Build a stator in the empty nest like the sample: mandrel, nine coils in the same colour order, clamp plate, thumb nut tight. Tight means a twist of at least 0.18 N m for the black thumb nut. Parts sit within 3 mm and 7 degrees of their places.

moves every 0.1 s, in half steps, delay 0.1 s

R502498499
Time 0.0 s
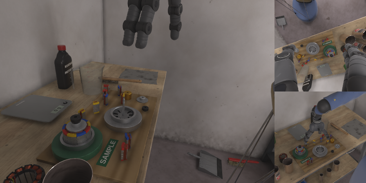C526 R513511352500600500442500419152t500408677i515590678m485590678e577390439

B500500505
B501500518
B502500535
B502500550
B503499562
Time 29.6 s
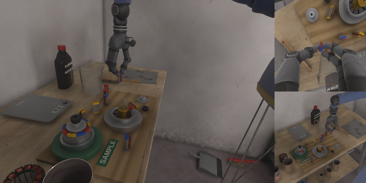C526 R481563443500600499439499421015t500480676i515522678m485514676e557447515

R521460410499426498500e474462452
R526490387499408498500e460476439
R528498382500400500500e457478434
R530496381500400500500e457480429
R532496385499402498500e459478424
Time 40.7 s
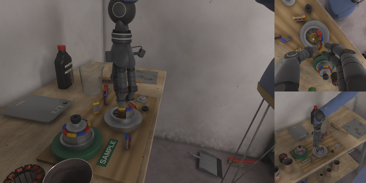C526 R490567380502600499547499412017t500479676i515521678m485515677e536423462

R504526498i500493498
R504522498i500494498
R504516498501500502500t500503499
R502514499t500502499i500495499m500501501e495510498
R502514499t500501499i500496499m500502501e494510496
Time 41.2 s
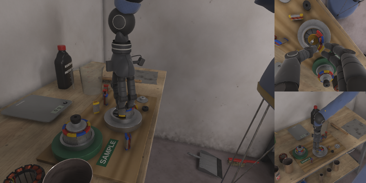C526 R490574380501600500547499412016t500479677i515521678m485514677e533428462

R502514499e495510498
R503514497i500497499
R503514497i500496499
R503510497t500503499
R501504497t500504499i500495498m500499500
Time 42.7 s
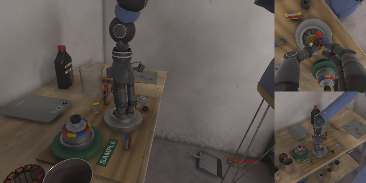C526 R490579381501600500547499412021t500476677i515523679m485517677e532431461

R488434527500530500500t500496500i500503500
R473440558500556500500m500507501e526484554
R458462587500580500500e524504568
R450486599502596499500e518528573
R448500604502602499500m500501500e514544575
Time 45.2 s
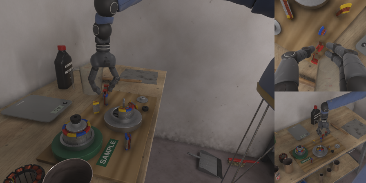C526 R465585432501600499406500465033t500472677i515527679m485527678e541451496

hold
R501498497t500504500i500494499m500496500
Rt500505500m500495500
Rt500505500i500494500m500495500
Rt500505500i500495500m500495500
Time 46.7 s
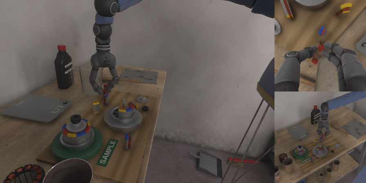C526 R465585432501600499406500465017t500480676i515521678m485516676e541452496

R502448495501498502500e508470499
R507420486501494502500e514450496
R514404472500486500500i500491497m500499500e514444492
R524420445500468500500e505448478
R532446420500452500500e494458463
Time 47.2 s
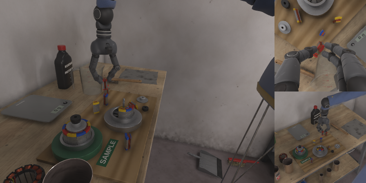C526 R467568428499600499409499458016t500480676i515522679m485515676e544442496

R539474401500444500500e483472453
R541490396499440498500e479480448
R543498395499438498500e475486443
R544498397499438498500e476486441
R543496400498442501500e477484440
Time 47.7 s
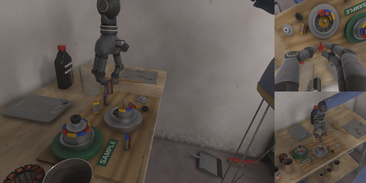C526 R477564402500600499444499417016t500480676i515522678m485514676e540433483

R540498408498446501500e480486441
R532502429500458500500
R520508452499472498500
R509506476
hold
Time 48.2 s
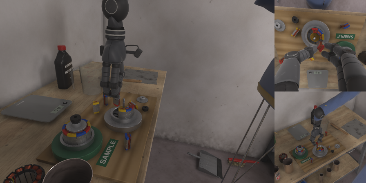C526 R484565384501600499479499402016t500480676i515522678m485514676e535429469

R502496499500500500500
R503496497
hold
R500500496497502499500
R499506498495504498500t500504499
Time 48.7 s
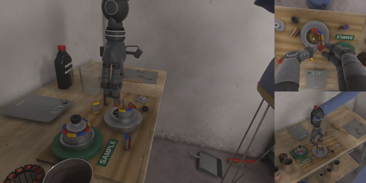C526 R485565383501600499479499402016t500480676i515522678m485514676e535429469

R500516500
R501524497
R502526495m500501500
R503526497
R504522498
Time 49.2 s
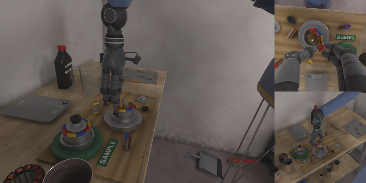C526 R484571383502600496478497403016t500479676i515521678m485515676e533434470

R504518498
R504514498e495512498
R502514499e495508494
R502514499
R503514497
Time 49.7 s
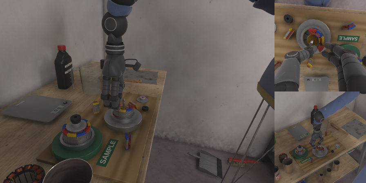C526 R485576384502600496478497403017t500479676i515521678m485515676e532437470

R503512497
R501510497
R501504497
hold
hold
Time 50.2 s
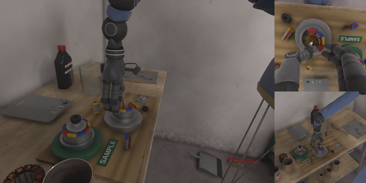C526 R485579384502600496478497403017t500479676i515521678m485515676e531439470

Rt500503499i500495498
Rt500501500i500499500
Rt500498500i500502500m500502500
R501496497t500497500i500503500m500503500
R501474497t500495500i500503499m500505500
R503444497503502501500t500494500i500504500m500507501
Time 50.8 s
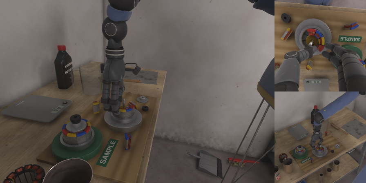C526 R485579384502600496478497403020t500478676i515524679m485517676e531439470

R509414485503506501500i500503500m500507501e517448490
R515406469503512501500m500506501e517444479
R528430435504526500500m500504501
R538468404504540500500m500503501
R543496386503546501500
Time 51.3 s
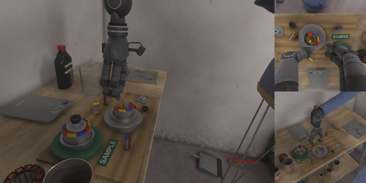C526 R488560377501600498468498405032t500472676i515527678m485525677e535428466

R541510392503544501500e468524424
R533544422502534499500e468540438
R522576451500520500500e467562460
R511580480e472564482
R504560494498502501500e482548495
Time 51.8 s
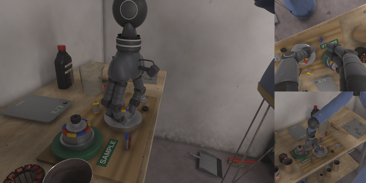C526 R496569354500600500439500421033t500472676i515527678m485527678e526437449

R504532498e492526501
R504510498
R504496498500500500500
hold
R501500497
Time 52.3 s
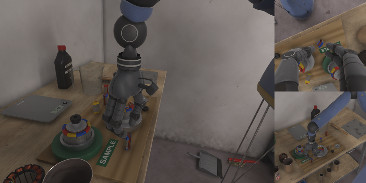C526 R497577354500600500438500422033t500472676i515527678m485527678e524442448

R500514496
R504528494
R505534496
R503532497
R501518497
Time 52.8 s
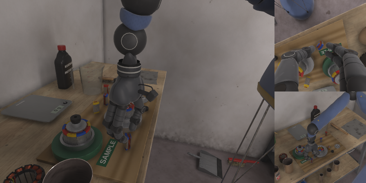C526 R497582353501600500438500422033t500472676i515527678m485527678e523446447

hold
hold
R504498498
hold
hold
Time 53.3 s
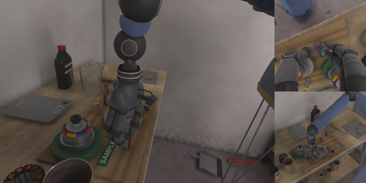C526 R497585353500600500438500422033t500472676i515527678m485527678e522448447

hold
R502500499
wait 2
R503498497
hold
Rt500504500i500494499m500495500
hold
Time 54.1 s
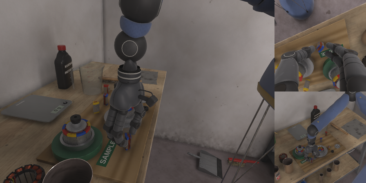C526 R497585353500600500438500422032t500472676i515527678m485527678e522448447

Rt500504500i500495500
Rt500504500i500496500m500495500
Rt500501500i500499500m500499500
Rt500503499i500498499m500498499
Rt500506498i500496499m500496499
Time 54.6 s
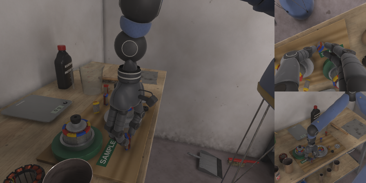C526 R498585353500600500438500422022t500477676i515521678m485520678e522448447

Ri500495498m500496498
Rt500506498i500494498m500496499
Ri500493498m500497499
hold
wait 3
R501484497
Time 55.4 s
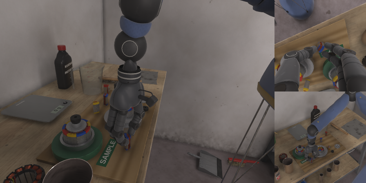C526 R497585353500600500438500422017t500479676i515521678m485515676e522448447

R501462497e507476506
R499434503498502501500e516458515
R498408510e523442522
R489406529500506500500e527446540
R478422558500510500500e529460559
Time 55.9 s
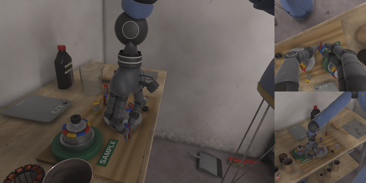C526 R497573354500600499437499422017t500479676i515521678m485515676e525440450

R467452583499516498500e529478575
R462478596499518498500e527492580
R459494599500518500500e524504577
R460500597500518500500e521512572
R468508580500516500500e516514554
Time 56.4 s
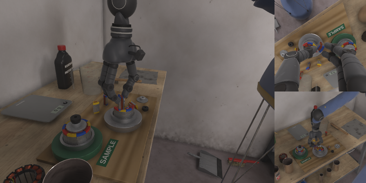C526 R488562376500600498427498432017t500479676i515521678m485515676e533434469

R478516554501510502500
R490516526503506501500
R497508508
hold
hold
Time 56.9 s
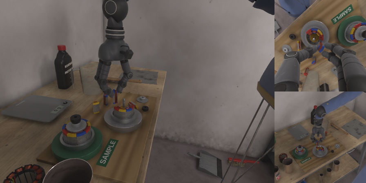C526 R483565390500600498421499438017t500479676i515521678m485515676e535436477

hold
R503500497499500498500
R502506495
R500516496499502498500
R500524496
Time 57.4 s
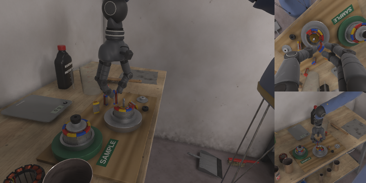C526 R483566389501600498421499438017t500479676i515521678m485515676e535437477

R501528497
R503526497
R504522498
R504518498
R504514498
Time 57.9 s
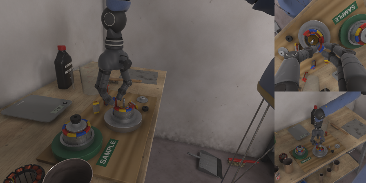C526 R483573389501600498421499439017t500479676i515521678m485515676e533442477

R503512497e497508497
R503512497e497508497
R503514497e496514500
R501512497e496514500
R501510497e496512500
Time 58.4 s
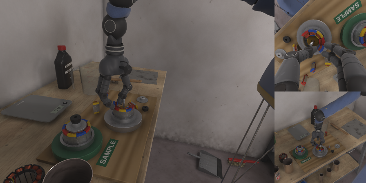C526 R483578389501600498421499439017t500479676i515521678m485515676e532445476

R501506497e497508499
hold
Ri500492497
hold
Rt500503499i500494498
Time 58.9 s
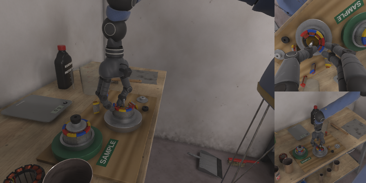C526 R483579389501600498421499439017t500479675i515521678m485515676e532445476

Rt500501500i500498500
R503500497500498500500t500499500i500501500m500501500
Rt500498500i500502500m500502500
R501494497t500496500i500503500m500504500
R499472498501498502500t500495500i500504499m500505500
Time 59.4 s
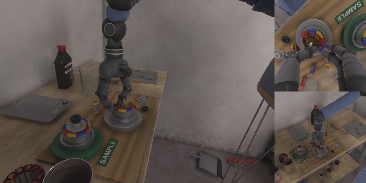C526 R483579389501600498421500438018t500479675i515523678m485516676e532445476

R495450502501490502500i500503500
R473458514503462501500m500505501
R449478527503432501500t500498501m500505501e502468479
R435496531501418502500t500498501m500505501e501458462
R434502534501416502500m500504501e500460461
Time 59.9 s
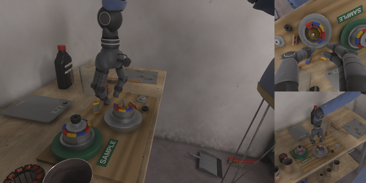C526 R478572392501600499441500420028t500474675i515527678m485522677e533439474

R442508533501420502500m500503501e495478465
R458518523501440502500
R475528513501462502500
R489520505t500499500
R498504501501496502500
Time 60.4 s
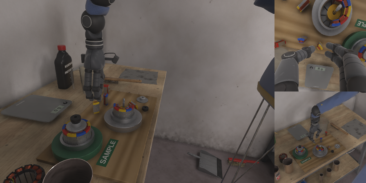C526 R464577400501600500497500400032t500472676i515527678m485526678e532433467

hold
hold
R503498497500500500500
hold
R500508496
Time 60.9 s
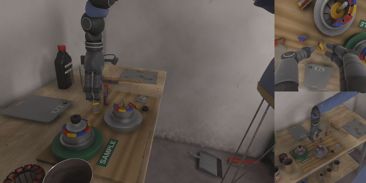C526 R464577400500600500499500400033t500472676i515527678m485526678e532434467

R501522493
R501532493
R500532496e486552513
R501522497e489552518
Re494530511
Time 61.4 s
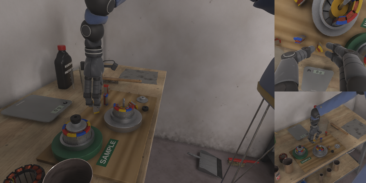C526 R463583399500600500499500400033t500472676i515527678m485526678e530440467

hold
R503496497
hold
hold
Rt500504500i500495500m500496500
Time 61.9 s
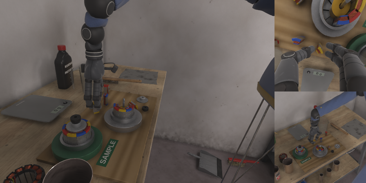C526 R463585400500600500499500400033t500472676i515527678m485526678e529443469

hold
Rt500504500i500495500m500496500
Rt500504500i500495500m500496500
Rt500504500m500496500
Rt500501500i500498500m500499500
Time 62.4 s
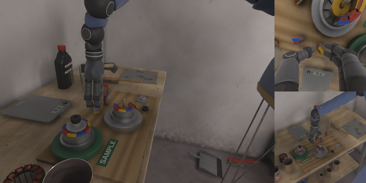C526 R463585400500600500499500400023t500476676i515521678m485522678e529443469

Rt500503499i500497499m500497499
Rt500506498i500496498m500495498
Ri500496498
Rt500507498i500496499m500494498
Rm500493498
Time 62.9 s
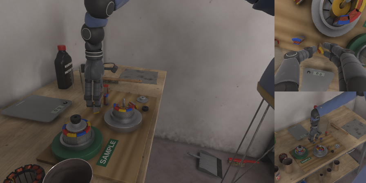C526 R463585400500600500499500400018t500479676i515516677m485521678e529443469

hold
Rm500492498
Ri500499500
R501492497
R501468497
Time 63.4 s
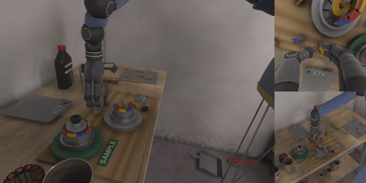C526 R463585400500600500499500400016t500480676i515513676m485521678e529443469

R504438498500498500500
R505406498498496501500e523446507
R512388497498488501500e530428504
R533392492500462500500e537420503
R558412487500432500500t500505499e540422502
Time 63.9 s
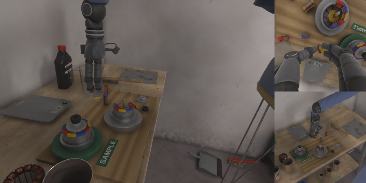C526 R465564400499600499506499400015t500480676i515513676m485521678e535431471

R577450485500410500500e538434502
R586480486499396498500e530446499
R590496486499390498500t500504498i500501500m500493498e526452495
R589502484499392498500t500503499m500494499e525456491
R587516483499398498500t500502499i500502501m500495499e516470486
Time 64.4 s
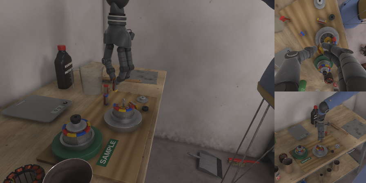C526 R486556396500600499581499442016t500479676i515513676m485522678e545412471

R577528485499410498500m500494498e505484487
R549540491500442500500e490510493
R522544495500474500500e477538508
R505528498499492498500e482538513
Re493518508
